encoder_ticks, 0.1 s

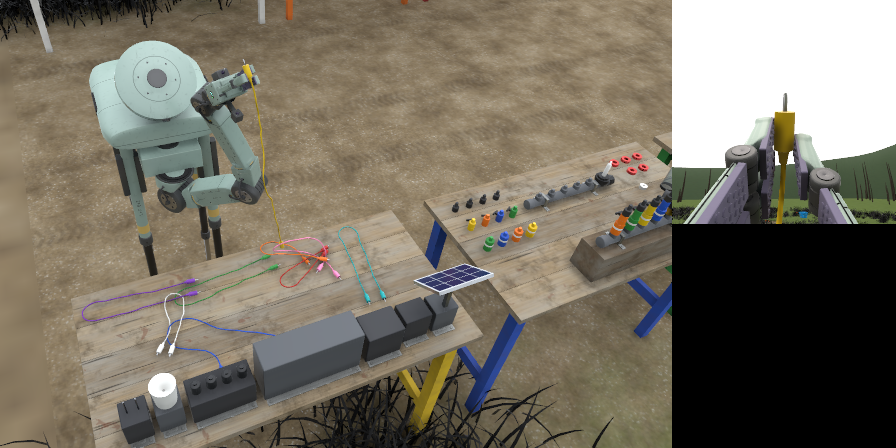R joints -40 115 14 81 -13 -62 -21, 658 146 1701, 73 24 64, 32 -95 -1, 14. Torso joints 598. Base. Camera 1785 -180 2399, -62 33 -71, 40 91 7
1594,3354,2211,2974,1897,1348,1805,14,598,0,0,2048

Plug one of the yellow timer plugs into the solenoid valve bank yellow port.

1594,3354,2211,2974,1897,1348,1805,0,598,0,0,2048
